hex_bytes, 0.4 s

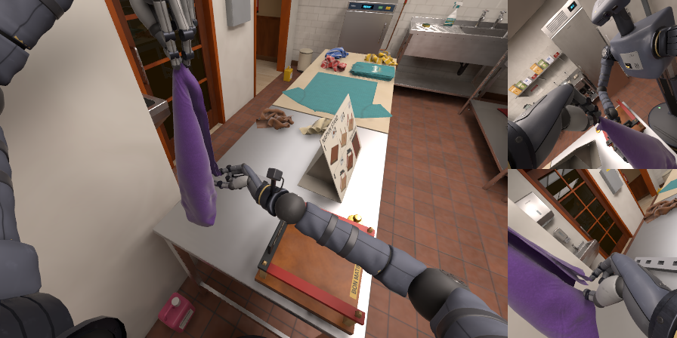R -103 429 393, -98 17 5, 5 0 100, 8, tips 15 30 125, 15 63 126, 6 44 74, -10 40 66, -22 39 60. L -125 112 369, 25 95 -19, -75 32 58, 0, tips 13 -41 125, 24 -48 125, 6 -51 126, -10 -43 56, -22 -42 51. Base. Head 14 45. Camera 695, 0 71 71, 100 0 0

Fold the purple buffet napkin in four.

7C878881A800800800E9B800800800800800800800800800800800800800800800800800800800800800FFF800800800800800800800800800800800800800800800800800800800800
